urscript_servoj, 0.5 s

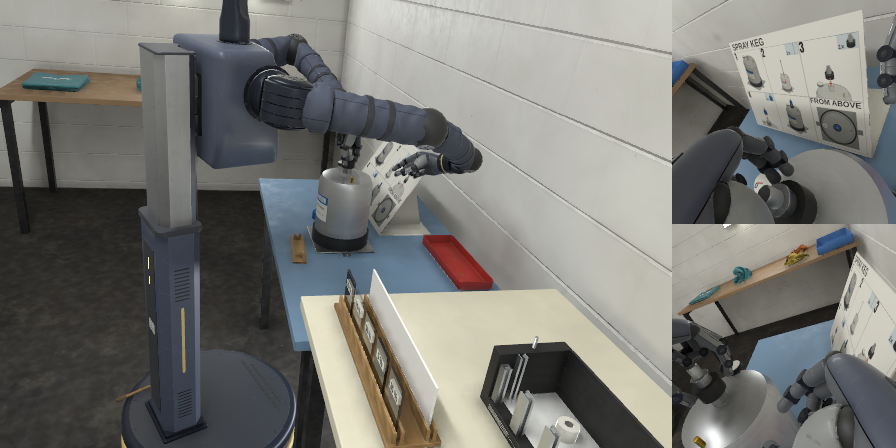R joints 84 25 -117 48 -4 76 139, 553 -82 992, -73 46 -50, 54 84 0, 16, tips 15 25 124, 16 68 126, 6 44 74, -10 40 66, -21 39 60. L joints 97 16 -107 116 61 -98 134, 459 39 997, 1 -1 -100, -85 -52 0, 49, tips 15 -15 124, 24 -78 126, 6 -79 125, -10 -40 66, -21 -39 60. Torso joints 749. Base. Camera -511 -1206 1502, 55 72 -42, 82 -56 10
servoj([1.4581, 0.4291, -2.0373, 0.8327, -0.0665, 1.3320, 2.4181]) # right
rq_move(213) # right
set_thumb([0.015, 0.025, 0.124]) # right
set_index([0.016, 0.068, 0.126]) # right
set_middle([0.006, 0.044, 0.074]) # right
set_ring([-0.010, 0.040, 0.066]) # right
set_little([-0.021, 0.039, 0.060]) # right
servoj([1.6871, 0.2731, -1.8727, 2.0289, 1.0702, -1.7144, 2.3356]) # left
rq_move(124) # left
set_thumb([0.015, -0.015, 0.124]) # left
set_index([0.024, -0.078, 0.126]) # left
set_middle([0.006, -0.079, 0.125]) # left
set_ring([-0.010, -0.040, 0.066]) # left
set_little([-0.021, -0.039, 0.060]) # left
set_torso([0.749])
set_base([0.000, 0.000, 0.0000])

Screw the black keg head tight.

servoj([1.4564, 0.4266, -2.0376, 0.8306, -0.0666, 1.3307, 2.4178]) # right
rq_move(214) # right
set_index([0.016, 0.067, 0.125]) # right
set_little([-0.021, 0.039, 0.059]) # right
servoj([1.7045, 0.1124, -1.8923, 1.7569, 1.4443, -1.8592, 2.8129]) # left
rq_move(123) # left
set_thumb([0.015, -0.014, 0.124]) # left
set_ring([-0.010, -0.040, 0.065]) # left
set_torso([0.750])
